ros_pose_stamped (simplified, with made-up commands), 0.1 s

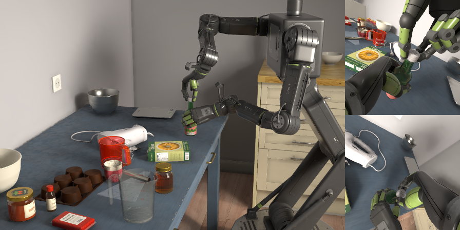R 458 -18 198, -1 0 -100, 62 -79 -1, 20, tips 15 27 124, 23 61 125, 7 63 125, -10 43 56, -22 42 51. L 470 -26 102, 52 -66 -54, -81 -58 -7, 31, tips 19 -19 124, 24 -62 125, 4 -68 126, -12 -72 121, -27 -67 109. Camera 588 2037 753, -2 -96 -29, -100 3 -1
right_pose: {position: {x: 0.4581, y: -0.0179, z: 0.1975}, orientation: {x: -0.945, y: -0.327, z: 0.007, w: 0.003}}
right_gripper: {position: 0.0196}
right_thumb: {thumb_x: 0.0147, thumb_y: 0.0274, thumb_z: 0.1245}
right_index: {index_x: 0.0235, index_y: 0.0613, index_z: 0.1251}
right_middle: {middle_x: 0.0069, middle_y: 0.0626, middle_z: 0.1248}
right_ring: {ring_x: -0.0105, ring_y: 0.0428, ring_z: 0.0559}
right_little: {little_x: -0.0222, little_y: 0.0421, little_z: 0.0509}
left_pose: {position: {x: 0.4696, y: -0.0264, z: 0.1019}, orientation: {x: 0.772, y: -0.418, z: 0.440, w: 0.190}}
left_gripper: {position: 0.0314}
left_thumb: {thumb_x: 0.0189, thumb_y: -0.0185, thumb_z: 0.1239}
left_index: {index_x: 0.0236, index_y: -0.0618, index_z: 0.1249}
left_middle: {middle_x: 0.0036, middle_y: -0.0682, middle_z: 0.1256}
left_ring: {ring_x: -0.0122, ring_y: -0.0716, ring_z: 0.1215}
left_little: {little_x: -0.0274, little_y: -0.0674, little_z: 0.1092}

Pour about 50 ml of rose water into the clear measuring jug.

right_pose: {position: {x: 0.4580, y: -0.0175, z: 0.1989}, orientation: {x: -0.980, y: -0.199, z: 0.006, w: -0.001}}
right_gripper: {position: 0.0044}
right_thumb: {thumb_x: 0.0168, thumb_y: 0.0492, thumb_z: 0.1178}
right_index: {index_x: 0.0216, index_y: 0.0511, index_z: 0.1217}
right_middle: {middle_x: 0.0060, middle_y: 0.0521, middle_z: 0.1201}
right_ring: {ring_x: -0.0102, ring_y: 0.0422, ring_z: 0.0561}
right_little: {little_x: -0.0218, little_y: 0.0421, little_z: 0.0508}
left_pose: {position: {x: 0.4692, y: -0.0256, z: 0.1045}, orientation: {x: 0.772, y: -0.418, z: 0.439, w: 0.191}}
left_gripper: {position: 0.0166}
left_thumb: {thumb_x: 0.0223, thumb_y: -0.0635, thumb_z: 0.1068}
left_index: {index_x: 0.0201, index_y: -0.0391, index_z: 0.1160}
left_middle: {middle_x: 0.0040, middle_y: -0.0553, middle_z: 0.1211}
left_ring: {ring_x: -0.0118, ring_y: -0.0649, ring_z: 0.1197}
left_little: {little_x: -0.0259, little_y: -0.0648, little_z: 0.1087}
